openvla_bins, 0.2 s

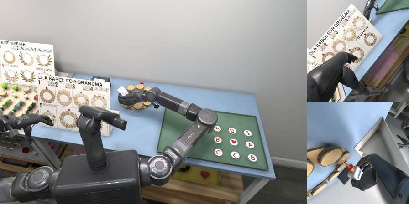R -169 -38 1164, -51 -40 76, -74 66 -15, 38, tips 16 19 125, 21 72 125, 5 72 125, -12 71 122, -28 69 109. L -532 144 899, 4 68 73, -52 64 -57, 96, tips 15 12 123, 21 -106 124, 4 -106 125, -13 -107 122, -28 -104 102. Base. Camera 880, -1 -70 -71

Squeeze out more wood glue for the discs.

147 133 128 128 128 128 60 128 128 128 128 128 128 128 128 128 128 128 128 128 128 128 128 128 128 128 128 128 255 128 128 128 128 128 128 128 128 128 128 128 128 128 128 128 128 128 128
